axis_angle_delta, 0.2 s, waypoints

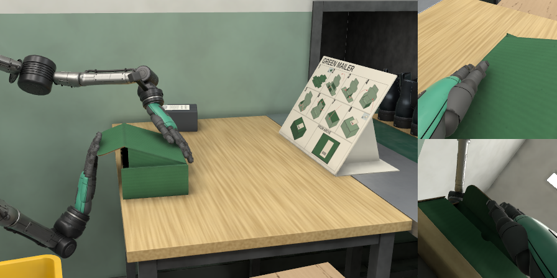R 526 -20 784, 96 14 26, -29 33 90, 30, tips 56 104 74, 27 145 94, 5 153 102, -17 145 97, -40 124 84. L 613 48 805, -42 -26 -87, -79 58 20, 30, tips 57 -104 74, 25 -145 95, 4 -153 102, -18 -144 97, -40 -123 85. Base. Camera 485 -1168 1211, 22 93 -29, 97 -23 0

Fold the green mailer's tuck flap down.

right position: 1.3 -0.1 -0.2; rotation: -0.07 0.90 -0.43 0.6; gripper: 2.9; thumb: 0.0 0.0 0.0; index: 0.0 -0.2 0.2; middle: 0.0 0.0 0.0; ring: 0.0 -0.1 0.1; little: 0.0 -0.1 0.1
left position: -0.1 0.0 -0.1; rotation: -0.02 -0.21 -0.98 0.3; gripper: 2.9; thumb: -0.3 -0.1 0.0; index: 0.1 0.2 0.2; middle: 0.0 0.0 0.0; ring: 0.0 -0.1 -0.1
base: 0.0 0.0 0.0
